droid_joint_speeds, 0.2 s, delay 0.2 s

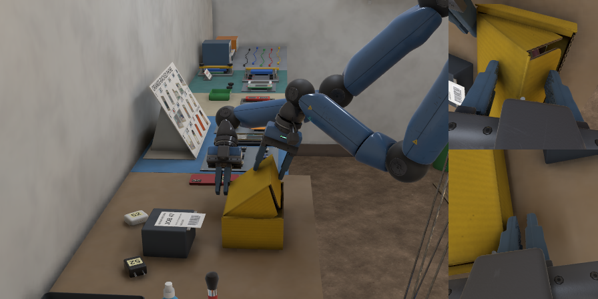R joints 2 38 43 45 -84 -97, 648 -75 74, 2 71 -71, 100 -2 1, 11. L joints -37 19 98 -12 -100 -57, 517 -55 144, 35 0 -94, -94 0 -35, 60. Torso joints 773. Base. Camera 479 1354 715, 10 -93 -34, -99 -10 -2

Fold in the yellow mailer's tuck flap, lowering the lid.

[0.00, 0.00, -0.01, 0.00, 0.00, 0.00, 0.87, 0.02, -0.04, -0.07, 0.01, 0.12, 0.01, 0.36, 0.000, 0.000, 0.000, 0.00]
